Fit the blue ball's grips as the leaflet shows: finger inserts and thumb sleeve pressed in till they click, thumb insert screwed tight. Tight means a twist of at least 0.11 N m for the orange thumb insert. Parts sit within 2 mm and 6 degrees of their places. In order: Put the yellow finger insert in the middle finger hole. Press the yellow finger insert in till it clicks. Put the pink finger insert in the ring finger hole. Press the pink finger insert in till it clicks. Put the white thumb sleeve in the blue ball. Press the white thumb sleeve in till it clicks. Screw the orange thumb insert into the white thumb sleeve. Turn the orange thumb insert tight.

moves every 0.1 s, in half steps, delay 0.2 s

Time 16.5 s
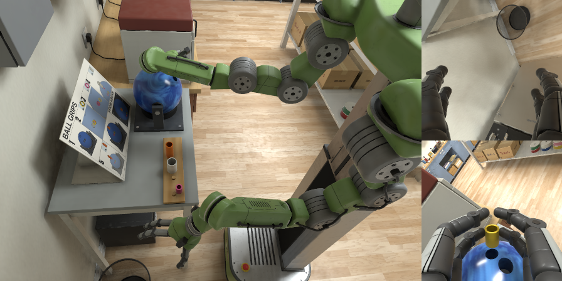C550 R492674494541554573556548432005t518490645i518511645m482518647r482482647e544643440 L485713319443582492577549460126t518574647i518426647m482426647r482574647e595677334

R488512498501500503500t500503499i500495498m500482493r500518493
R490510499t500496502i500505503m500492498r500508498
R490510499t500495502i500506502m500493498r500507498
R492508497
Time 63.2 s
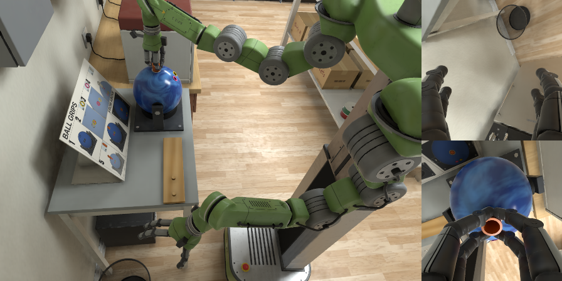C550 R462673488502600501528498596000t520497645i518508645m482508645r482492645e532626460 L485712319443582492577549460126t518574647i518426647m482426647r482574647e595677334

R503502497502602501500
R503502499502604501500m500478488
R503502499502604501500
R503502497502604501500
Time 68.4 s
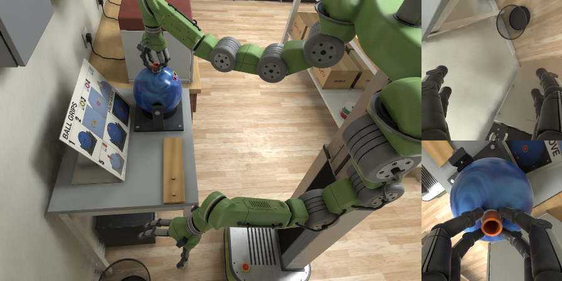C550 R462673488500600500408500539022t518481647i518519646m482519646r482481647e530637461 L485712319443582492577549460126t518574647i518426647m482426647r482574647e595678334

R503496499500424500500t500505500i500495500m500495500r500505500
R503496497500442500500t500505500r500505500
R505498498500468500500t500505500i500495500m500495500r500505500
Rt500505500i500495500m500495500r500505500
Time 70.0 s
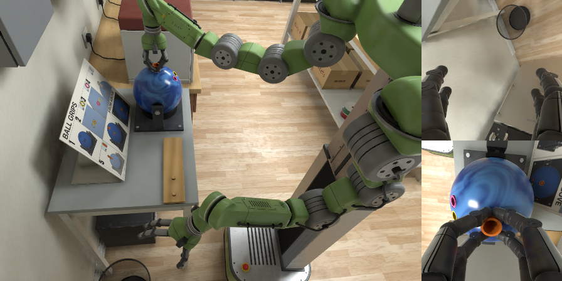C550 R462674488501600500402500482000t520494645i518507646m482508645r482492646e531634461 L485712319443582492577549460126t518574647i518426647m482426647r482574647e595677334

R503500497500512500500
R503498497499512502500
R503498497499512502500
R503498497500512500500
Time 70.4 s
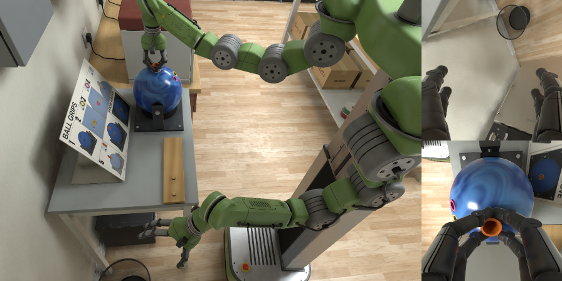C550 R462674488501600500400501492000t520496644i518507645m482508645r482492646e531635461 L485712319443582492577549460126t518574647i518426647m482426647r482574647e595677334

R503498497498512499500
R503498497498512499500
R503498497500512500500
R503498497500512500500
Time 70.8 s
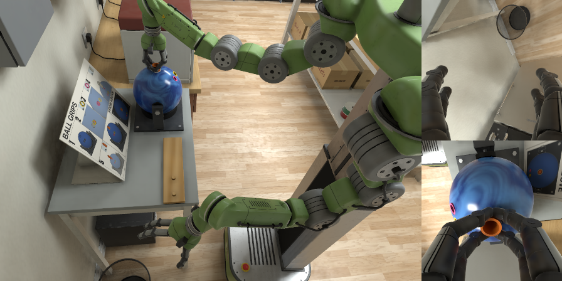C550 R462674488500600500400500501000t520497644i518506645m482508645r482492646e530635461 L485712319443582492577549460126t518574647i518426647m482426647r482574647e595677334

R505498498499512502500
R505498498499512502500
R503498497498512499500
R503498497498510499500
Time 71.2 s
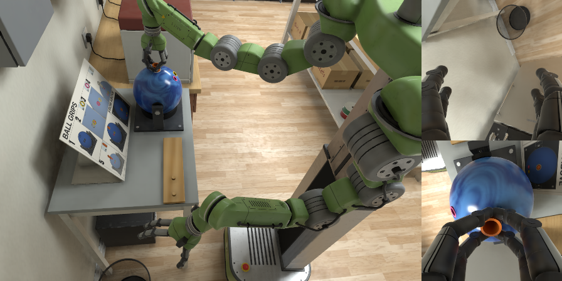C550 R462674488500600500400500510000t520497644i518506645m482508645r482492646e531636461 L485712319443582492577549460126t518574647i518426647m482426647r482574647e595677334

R503498497500508500500
R503498497500506500500
hold
R505498498497504501500
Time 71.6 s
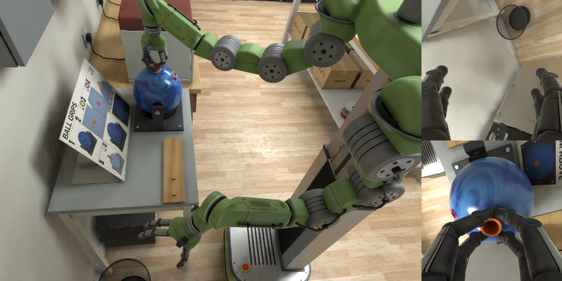C550 R462674488500600500401500517000t520497644i518506645m482508645r482492646e530636461 L485712319443582492577549460126t518574647i518426647m482426647r482574647e595677334

R505498498499506502500
R503498497500506500500
R503498497500506500500
hold
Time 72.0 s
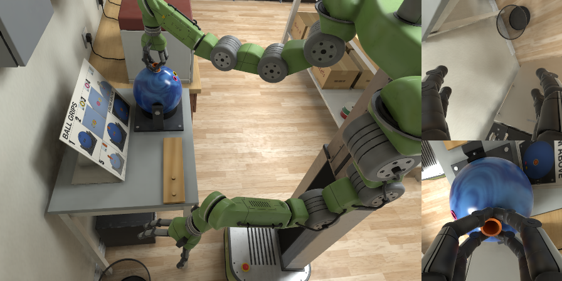C550 R462674488500600500402500519000t520497644i518506645m482508645r482492646e530636461 L485712319443582492577549460126t518574647i518426647m482426647r482574647e595677334

R503498497498504499500
R503498497498506499500
R503498497499506502500
R505498498499508502500
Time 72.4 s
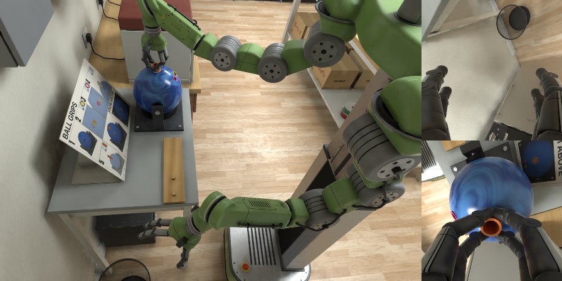C550 R462674488501600500402500522000t520497644i518506645m482508645r482492646e530636461 L485712319443582492577549460126t518574647i518426647m482426647r482574647e595677334

R503498497500512500500
R503498497500514500500
R503498497500514500500
R503498497498514499500
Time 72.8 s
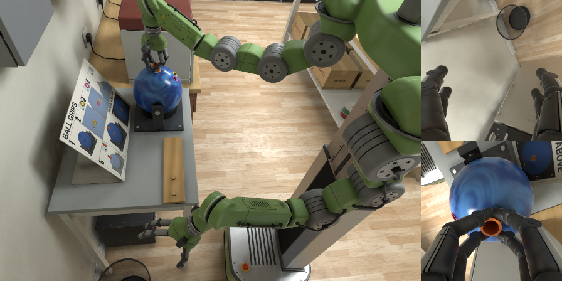C550 R462674488500600500404500528000t520497644i518506645m482508645r482492646e530636461 L485712319443582492577549460126t518574647i518426647m482426647r482574647e595677334

R505498498497512501500
R503498497499512502500
R503498497500514500500
R503498497500498500500
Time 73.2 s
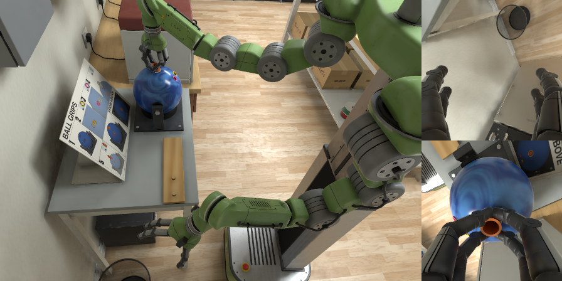C550 R462674488500600500407500536000t520497644i518506645m482508645r482492646e530636461 L485712319443582492577549460126t518574647i518426647m482426647r482574647e595677334

hold
hold
hold
hold
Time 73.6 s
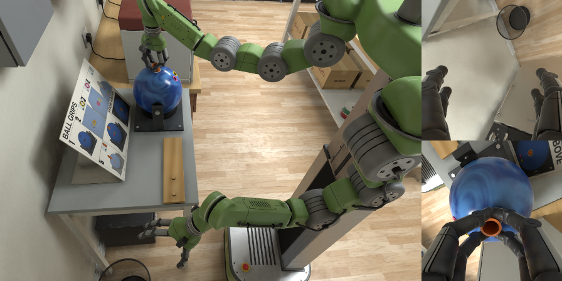C550 R462674488500600500407500536000t520497644i518506645m482508645r482492646e530636461 L485712319443582492577549460126t518574647i518426647m482426647r482574647e595677334

Ri500478488
Rt499505497i500485492m500485492r500518491
Rt499494501i500500498m500499498r500502497
Rt499485502i500512501m500510501r500490500
Rt499484503i500515502m500512502r500488501
R505496498t498484503i500515502m500512502r500488501
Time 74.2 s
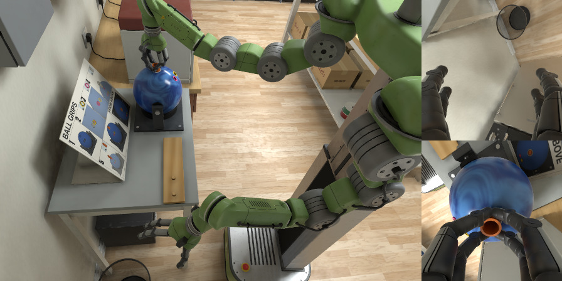C550 R462674488500600500407500537000t520494644i518507645m482509645r482490646e530637461 L485712319443582492577549460126t518574647i518426647m482426647r482574647e595677334

Rt499493501m500506501r500490501
Rt500499500i500502500m500501500r500497500
R503496499t500499500i500502500m500502500r500498500
R503486499t500494500i500507500m500508500r500494500
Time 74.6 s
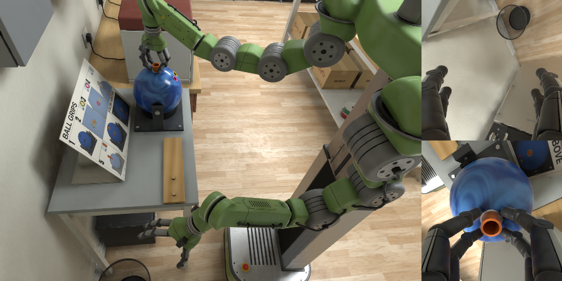C550 R462674488500600500407500537029t518477647i518522647m482521647r482478646e530637461 L485712319443582492577549460126t518574647i518426647m482426647r482574647e595677334

R507472498501500503500t500489500i500511500m500512500r500489500
R527456490506500515500r500491500
R551448479512500527500
R567458472516500539500e591566461
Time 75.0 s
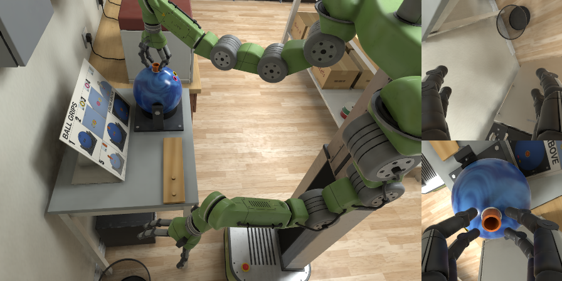C550 R463670488498600501407498538044t518470647i518530647m482529647r482470647e530635461 L484712319443582492577549460126t518574647i518426647m482426647r482574647e595677334

R570476469519500549500e603592457 Le496498499
R572488469519500549500e606598456 Le496496499
R572494469519500544500
R564496473514500534500
